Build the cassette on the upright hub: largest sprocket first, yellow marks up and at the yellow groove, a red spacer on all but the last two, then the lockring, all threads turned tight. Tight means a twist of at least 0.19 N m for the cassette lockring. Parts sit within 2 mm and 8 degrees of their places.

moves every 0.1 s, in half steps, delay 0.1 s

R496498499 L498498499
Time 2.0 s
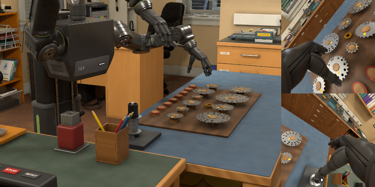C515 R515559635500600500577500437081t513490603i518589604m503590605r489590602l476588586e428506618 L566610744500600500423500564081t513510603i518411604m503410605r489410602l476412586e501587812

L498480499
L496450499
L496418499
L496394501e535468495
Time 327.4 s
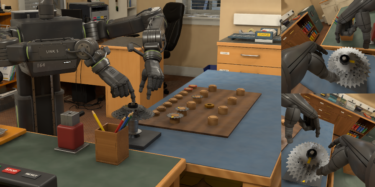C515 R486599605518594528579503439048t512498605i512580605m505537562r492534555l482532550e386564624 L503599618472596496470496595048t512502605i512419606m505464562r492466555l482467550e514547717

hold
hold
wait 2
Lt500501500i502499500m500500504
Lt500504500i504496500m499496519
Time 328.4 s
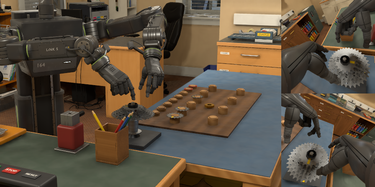C515 R486598605518594528579503439048t512498605i512580605m505537562r492534555l482532550e386563625 L504598618472596496470495595076t512509603i519414605m504427605r492466555l482467550e514546717

Lm502484500
hold
hold
Lm500499500
B500501504
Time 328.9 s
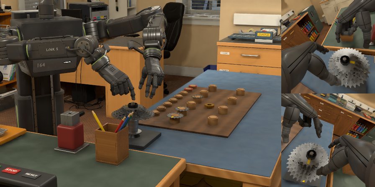C515 R486598605518594528579503439048t512498605i512580605m505537562r492534555l482532550e386563625 L504598618472596496470495595081t512510603i520414605m506411605r492466555l482467550e514546717

B500502512
B500503521
B499505531
B499507540
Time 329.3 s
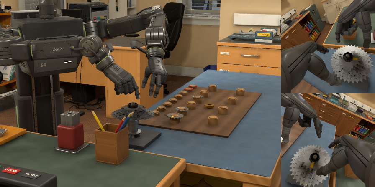C515 R491598608517594529581503442048t512498605i512580605m505537562r492534555l482532550e390563625 L508598622472596495466495594081t512510603i520414605m505410605r492466555l482467550e515546722

B499508548
B498509556
B498510563
B498511569
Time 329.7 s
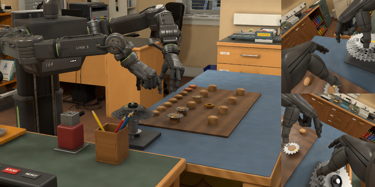C515 R511598626513594531589503454048t512498605i512580605m505537562r492534555l482532550e409563628 L526598642473596491453495588081t512510603i520414605m505410605r492466555l482467550e519546742

B498512573
B498512576
B498512579
B497513580
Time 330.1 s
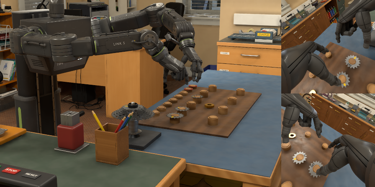C515 R540598663504594533597503478048t512498605i512580605m505537562r492534555l482532550e444563641 L551598682476596484433495574081t512510603i520414605m505410605r492466555l482467550e518546781

B497513580
B498513578
B498512576
B498511572
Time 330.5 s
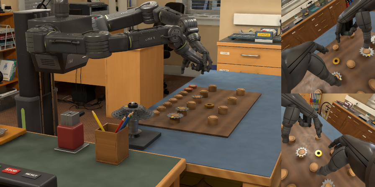C515 R558598704496594533600503502048t512498605i512580605m505537562r492534555l482532550e470563660 L564598725481596479417495556081t512510603i520414605m505410605r492466555l482467550e508546813

B498511567
B498510561
B499509554
B499507546
